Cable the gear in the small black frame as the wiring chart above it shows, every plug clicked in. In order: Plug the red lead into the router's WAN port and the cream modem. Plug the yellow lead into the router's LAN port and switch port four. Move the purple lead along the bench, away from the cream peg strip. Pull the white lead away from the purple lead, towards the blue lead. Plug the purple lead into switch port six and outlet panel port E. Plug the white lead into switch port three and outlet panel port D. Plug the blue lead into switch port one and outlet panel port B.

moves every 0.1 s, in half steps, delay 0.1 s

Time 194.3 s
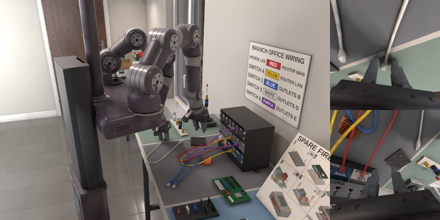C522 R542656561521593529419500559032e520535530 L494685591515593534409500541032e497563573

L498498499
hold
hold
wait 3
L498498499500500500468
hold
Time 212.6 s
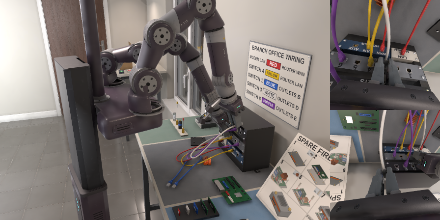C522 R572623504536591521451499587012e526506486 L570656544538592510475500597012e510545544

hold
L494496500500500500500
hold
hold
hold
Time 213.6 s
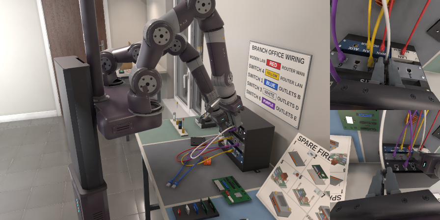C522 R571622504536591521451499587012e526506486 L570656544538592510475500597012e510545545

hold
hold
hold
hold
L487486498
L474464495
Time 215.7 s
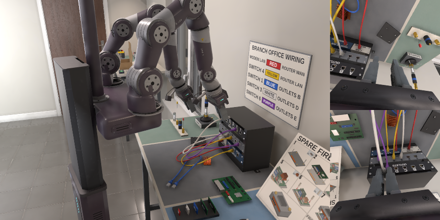C522 R561623524539591513468500595012e518506502 L530635579542589517462500592032e489516566

R494522531500508500500 L424502584503490497500
R500528523 L424500584503490497500
R506532515502504499500 L427502581503490497500
R509534510 L433502579503490497500
R510532506 L446502565504492499500
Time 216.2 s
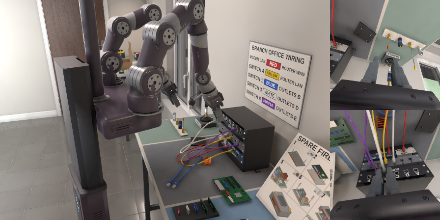C522 R560631533539591510475500597012e521512512 L510636601543588522454500589032e480517585

R511530501 L457502547502494499500
R508520500 L474500526
hold
hold
hold
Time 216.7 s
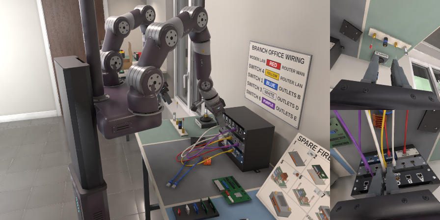C522 R563637535539591510475500597012e524519514 L501637612543587524451500587032e473517595

hold
hold
R499498498
R499498496 L499498498
Le472504468
L499498498
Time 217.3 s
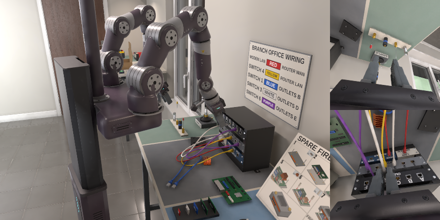C522 R563637534539591510475500597012e524519514 L501637612543587524451500587032e473517594

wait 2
R502502499501504498500
R506506500502506493500
R506508500502508491500
R506508500501510489500
R506508500501510489500
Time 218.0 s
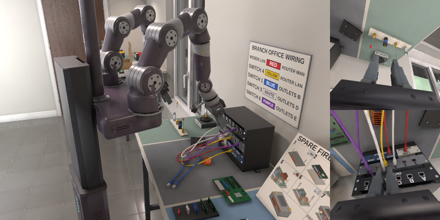C522 R564638534543590510479500598012e525520515 L501637612543587525451500587032e473517594

R506508500502508491500
R506508500502506493500
R508506500502506493500
R513502501
R513500502501502498500
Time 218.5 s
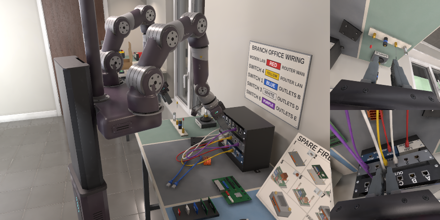C522 R566641535551586507486500599012e525524518 L501637612543587525451500587032e473517594

hold
R502498499
hold
hold
hold
R499500498499500498500
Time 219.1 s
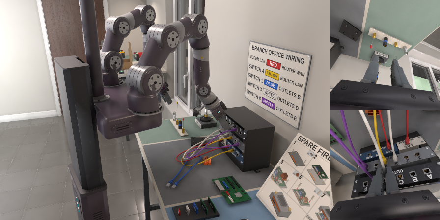C522 R568641536552585507487499599012e525525519 L501637612543587525451500587032e473517594

hold
hold
R499498498
R500498500
R501500502
R501502504
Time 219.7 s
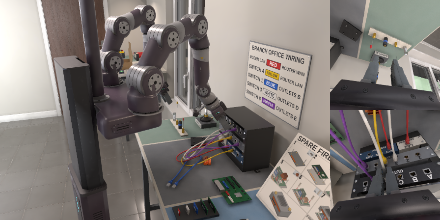C522 R569641536552585507487500599012e525526519 L501637612543587525451500587032e473517594

R501502504
R501500502
R500498500
R499496498498494509500
R500494494498486515500
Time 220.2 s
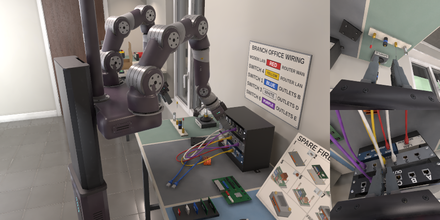C522 R569642537552585507487500599012e526526520 L501637612543587524451500587032e473517594

R502494491497484518500
R502492491497486518500
R501494496499490511500
hold
R499498498
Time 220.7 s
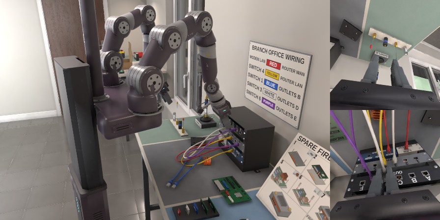C522 R570641536539591510475500597012e529523515 L501637612543587525451500587032e473517594

hold
hold
R504498499
R506498500
R509498502
hold
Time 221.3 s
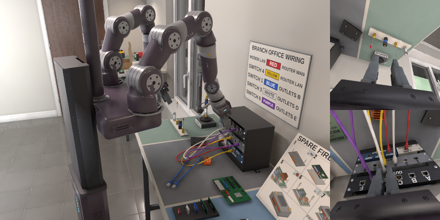C522 R570640536539592510475500597012e530523515 L501637611543587525451500587032e473517594

hold
hold
R511498501
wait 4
R502500499
R502498499501504496500
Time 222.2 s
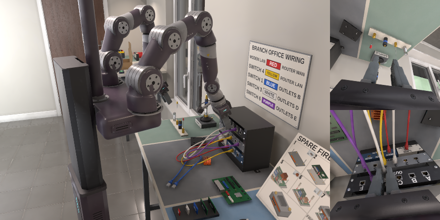C522 R570641536538592510475500597012e529523515 L501637612543587525451500587032e473517594

R502498499500506494500
R504498501502506493500
R499500498503504495500
R497498497501504496500 L497498497
R497498497500504494500
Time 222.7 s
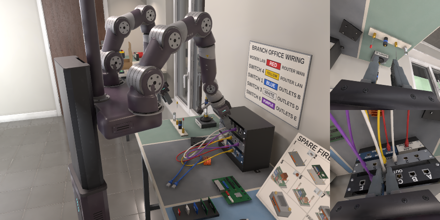C522 R571641536543590510479500598012e529524515 L502637612543587524451500587032e473517594

R498498499500504494500
R498498499501504496500
R498498499503504495500
R498498499502504493500
R499496496500506494500
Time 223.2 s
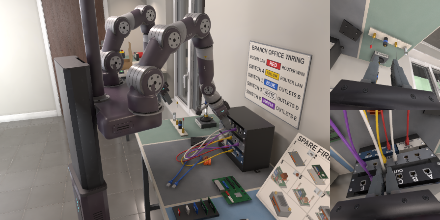C522 R571641536547588509482500598012e527525517 L501637612543587524451500587032e474517594

R499496496501506496500
R499496496503506495500
R499496496502504493500
R499496496500504494500
hold
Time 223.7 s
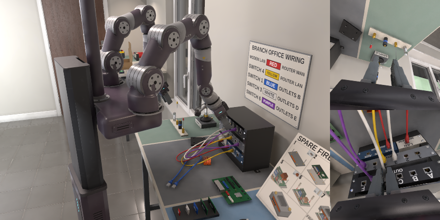C522 R571641536551585508486499599012e527526518 L501637612543587524451500587032e473517594

hold
R498494494
R493492491
R490490488
hold
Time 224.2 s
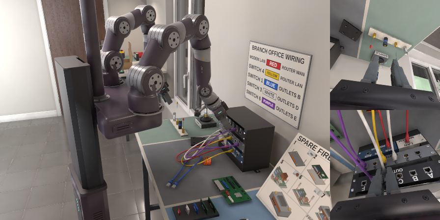C522 R570641536552585507487499599012e526526518 L502637612543587524451500587032e473517594

R493494491500504500500
R498494492
R500494492
R503496495
R506498498
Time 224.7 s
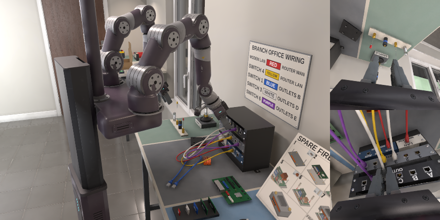C522 R570641536552585507487499599012e526525518 L501637612543587524451500587032e473517594

R506498500
R504500501
R501500502
R498500501500498500500
R499498498500492506500
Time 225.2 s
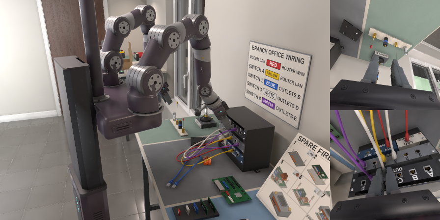C522 R571641537553585506489500599012e526526519 L502637611543587524451500587032e474517594

R499496496498486515500
R501494496497484519500
R502494493497486518500
R501496496499490511500
hold
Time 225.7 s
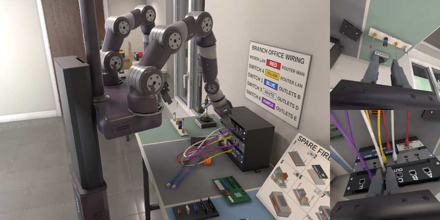C522 R572640536540591510477499597012e529523515 L502637611543587524451500587032e474517594

R497498497500500500500
R497498497
hold
hold
R502498499
R506498500
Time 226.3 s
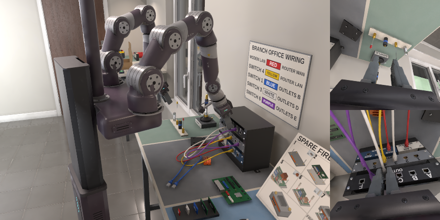C522 R572640536540591510476499597012e530523514 L501637612543587525451500587032e473517594

R508498500
R508498500
R506498500
R508498500
R508498500
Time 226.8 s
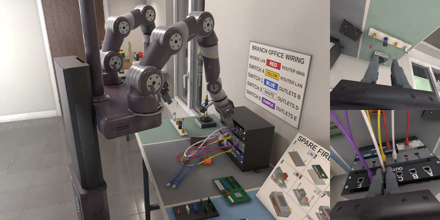C522 R573640536539591510476499597012e531523514 L501637612543587525451500587032e473517594

hold
R511498501
hold
hold
R501500498500500500500
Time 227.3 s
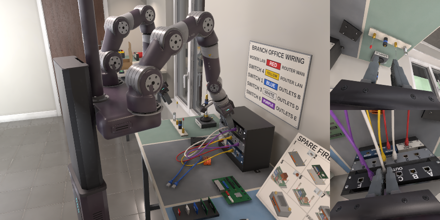C522 R573640536539592510476499597012e531523514 L501637611543587524451500587032e474518594

R504498499
R506498498499500498500
R504498499
hold
R501498498
